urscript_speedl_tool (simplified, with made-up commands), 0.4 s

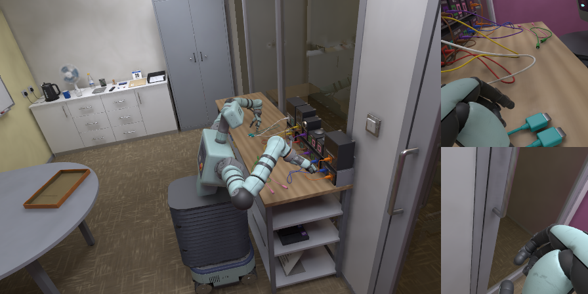R 307 771 1053, 42 85 31, 60 0 -80, 13, tips 14 21 90, 14 57 91, 5 37 62. L 131 964 1939, -53 79 -31, -50 0 86, 50, tips 13 3 104, 12 -82 106, 5 -37 62. Base. Camera 1013, -7 49 87, 99 13 0

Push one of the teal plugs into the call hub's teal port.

right: speedl(in_tool([0.000, -0.001, 0.000, 0.00, 0.00, 0.00]), a=5)
right: rq_move(214)
right: set_thumb([0.000, 0.000, 0.000])
right: set_index([0.000, 0.000, 0.000])
right: set_middle([0.000, 0.000, 0.000])
left: speedl(in_tool([0.006, 0.065, 0.007, 0.09, 0.01, -0.11]), a=5)
left: rq_move(100)
left: set_thumb([0.000, 0.000, 0.000])
left: set_index([0.000, 0.000, 0.000])
left: set_middle([0.000, 0.000, 0.000])
set_base([-0.033, 0.005, -0.124])
